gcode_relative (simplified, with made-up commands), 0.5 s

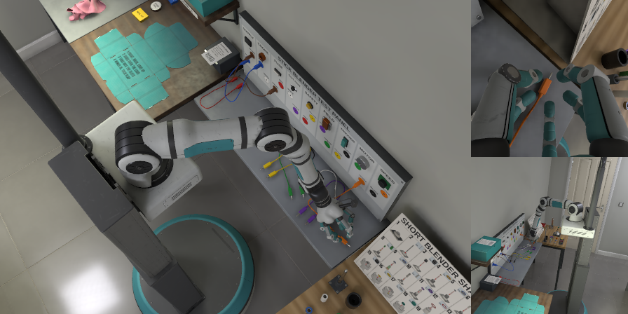R 473 -441 57, 2 -68 -73, -96 20 -21, 44, tips 0 -30 147, 29 -9 147, 17 24 146, -18 24 147, -29 -10 147. Base. Camera -69 -649 1692, 25 38 -89, 75 -66 -7

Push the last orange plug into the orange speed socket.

G91 G1 X-4.9 Y-14.0 Z-26.2 A0.0 B0.0 C0.0 S44.0
